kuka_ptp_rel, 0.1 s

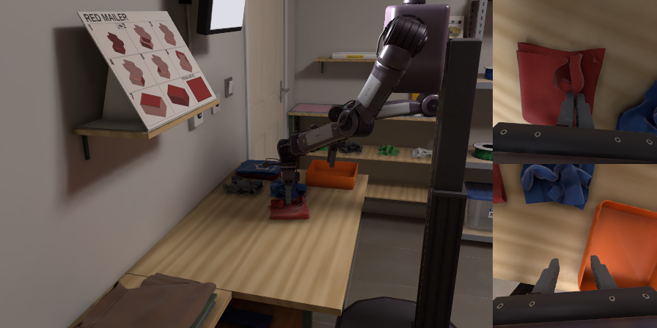R joints -27 6 -12 114 9 -82 -14, 325 -180 912, 9 0 -100, 31 -95 2, 48. L joints 23 -7 -39 46 0 -80 55, 455 46 814, -8 26 -96, 28 -92 -27, 4. Torso joints 936. Base. Camera 82 1639 1512, 31 -90 -32, -95 -31 -2

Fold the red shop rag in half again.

L: PTP_REL {A1 0.29, A2 -0.27, A3 0.00, A4 -0.79, A5 0.03, A6 0.32, A7 0.00}
L: GRIP(0.0)
